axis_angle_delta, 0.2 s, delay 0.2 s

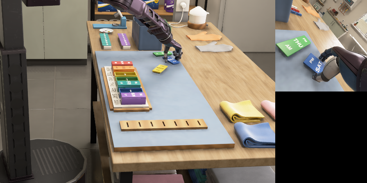R 599 -277 32, 0 0 -100, 99 15 1, 48, tips 12 9 104, 20 70 105, 5 70 105, -8 34 55, -18 33 50. Base. Camera -393 -2088 773, 38 83 -41, 92 -39 5

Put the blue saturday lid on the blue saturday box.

position: 0.0 0.0 -0.1; gripper: 2.2; thumb: 0.0 1.3 0.0; index: 0.0 -1.3 0.0; middle: 0.0 -1.3 0.0; ring: 0.0 0.0 0.0; little: 0.0 0.0 0.0
base: 0.0 0.0 0.0
